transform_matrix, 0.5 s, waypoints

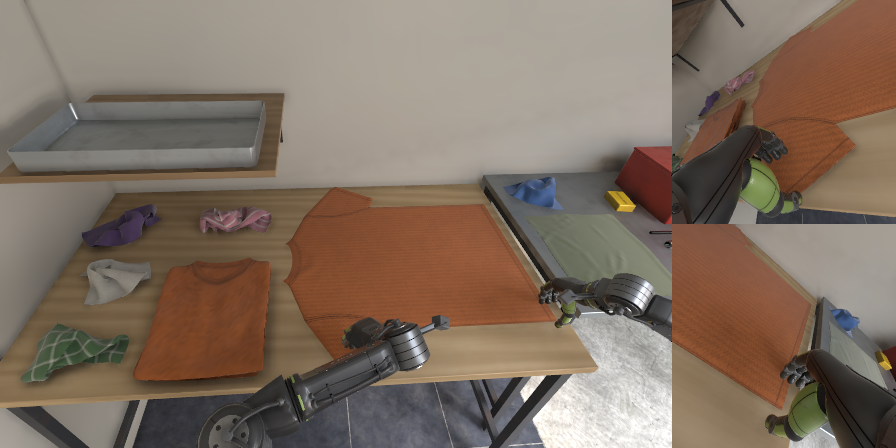R 552 -234 39, 0 0 -100, 100 0 0, 54, tips 15 12 125, 21 81 126, 4 82 125, -12 82 122, -27 85 109. L 461 235 41, 0 0 -100, -91 -42 0, 54, tips 15 -12 125, 21 -82 125, 4 -81 125, -12 -83 122, -27 -85 109. Base. Camera 43 349 777, 76 -6 -65, -6 -100 1
right matrix: 0.001 1.000 -0.002 0.552 1.000 -0.001 0.001 -0.234 0.001 -0.002 -1.000 0.039; gripper: 0.054; thumb: 0.015 0.012 0.125; index: 0.021 0.081 0.126; middle: 0.004 0.082 0.125; ring: -0.012 0.082 0.122; little: -0.027 0.085 0.109
left matrix: 0.424 -0.906 -0.003 0.461 -0.906 -0.424 -0.001 0.235 -0.001 0.002 -1.000 0.041; gripper: 0.054; thumb: 0.015 -0.012 0.125; index: 0.021 -0.082 0.125; middle: 0.004 -0.081 0.125; ring: -0.012 -0.083 0.122; little: -0.027 -0.085 0.109
base: 0.000 0.000 0.000

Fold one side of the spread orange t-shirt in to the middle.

right matrix: 0.001 1.000 -0.003 0.568 1.000 -0.001 0.001 -0.236 0.001 -0.003 -1.000 0.017; gripper: 0.055; index: 0.021 0.082 0.126; middle: 0.003 0.082 0.125
left matrix: 0.447 -0.895 -0.005 0.462 -0.895 -0.447 0.000 0.235 -0.002 0.004 -1.000 0.020; ring: -0.012 -0.082 0.122
